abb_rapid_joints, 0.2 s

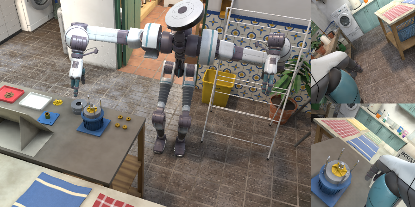R joints 97 92 -43 117 83 -73 26, 624 -509 208, 0 -1 -100, 100 2 0, 70, tips 22 -4 153, 21 119 154, 9 54 93. L joints -8 69 89 132 92 -98 21, 415 527 258, 0 0 -100, -100 0 0, 119, tips 21 14 152, 30 -130 154, 6 -130 154. Torso joints 293. Base. Camera 1956 128 1253, -77 -11 -63, -17 98 4
T_ROB_R: MoveAbsJ [97.3,91.8,-42.6,117.1,83.3,-73.3,26.1], vmax, fine, tool0;
T_ROB_R: g_MoveTo 70.5;
T_ROB_R: Set_thumb [22.1,-4.2,153.3];
T_ROB_R: Set_index [21.2,119.0,154.4];
T_ROB_R: Set_middle [8.7,54.4,92.8];
T_ROB_L: MoveAbsJ [-7.9,68.7,88.6,131.9,92.5,-97.8,20.8], vmax, fine, tool0;
T_ROB_L: g_MoveTo 119.0;
T_ROB_L: Set_thumb [21.4,13.6,151.9];
T_ROB_L: Set_index [29.9,-129.6,153.6];
T_ROB_L: Set_middle [5.8,-130.1,154.5];
Set_torso [292.7];
Set_base [0.0,0.0,0.0];

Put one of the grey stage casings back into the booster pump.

T_ROB_R: MoveAbsJ [96.5,99.4,-50.7,119.0,85.1,-62.7,23.5], vmax, fine, tool0;
T_ROB_R: g_MoveTo 78.1;
T_ROB_R: Set_thumb [21.3,-9.6,153.3];
T_ROB_R: Set_index [21.3,124.0,154.4];
T_ROB_R: Set_middle [8.8,54.4,93.0];
T_ROB_L: MoveAbsJ [-7.9,68.8,88.6,131.9,92.5,-97.9,20.9], vmax, fine, tool0;
Set_base [0.2,0.0,0.0];
